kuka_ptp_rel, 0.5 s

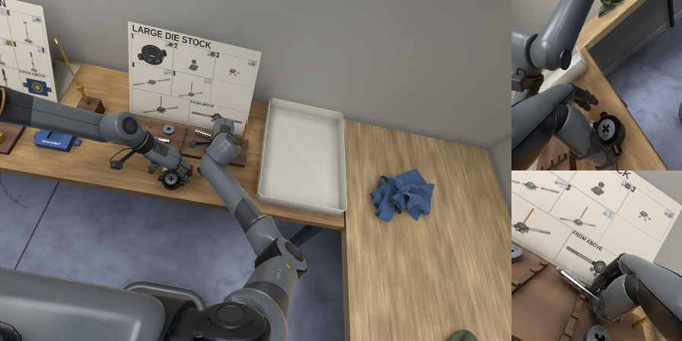R joints 31 29 -51 77 3 -41 66, 678 -100 41, 21 15 -97, 98 1 21, 7, tips 17 35 123, 25 59 124, 6 58 124, -13 42 57. L joints 78 45 -114 86 -30 21 98, 494 9 56, 0 -1 -100, -6 100 -1, 95, tips 16 8 123, 29 -103 124, 6 -103 125, -13 -40 66. Torso joints 747. Base. Camera 112 -178 882, 48 -8 -87, 15 -97 18

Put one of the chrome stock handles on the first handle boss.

R: PTP_REL {A1 -0.30, A2 2.69, A3 1.05, A4 6.39, A5 2.30, A6 -4.33, A7 -1.37}
R: GRIP(0.0)
L: PTP_REL {A1 -3.28, A2 2.82, A3 2.41, A4 2.94, A5 0.19, A6 -3.91, A7 -1.31}
L: GRIP(68.7)
L: SET_thumb({thumb_x 0.0, thumb_y -14.6, thumb_z -0.1})
L: SET_index({index_x -1.5, index_y 13.6, index_z 0.2})
L: SET_middle({middle_x 0.0, middle_y 12.9, middle_z 0.0})
